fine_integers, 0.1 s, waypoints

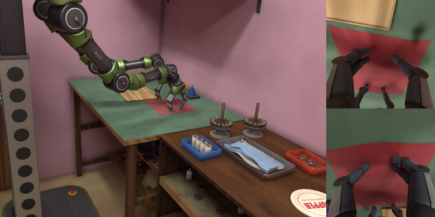R 717 -79 817, 0 0 -100, -100 2 0, 48, tips 0 -33 146, 12 32 147, -12 32 147. L 724 80 836, -2 1 -100, 100 1 -2, 48, tips 0 33 145, 12 -32 147, -12 -32 147. Base. Camera -224 -1522 1445, 48 81 -35, 87 -49 6
71710,-7909,81728,21978,-22427,-20,4775,0,-3292,14556,1152,3196,14653,-1151,3189,14669,72360,8026,83633,-21933,-22254,114,4817,0,3316,14528,1152,-3226,14690,-1151,-3195,14696,0,0,0

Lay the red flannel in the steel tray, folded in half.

71636,-8050,81398,21825,-22489,46,4919,0,-3284,14524,1151,3213,14670,-1151,3234,14670,72427,8046,83022,-21979,-22302,36,4806,0,3267,14527,1152,-3235,14683,-1151,-3204,14690,1,52,0
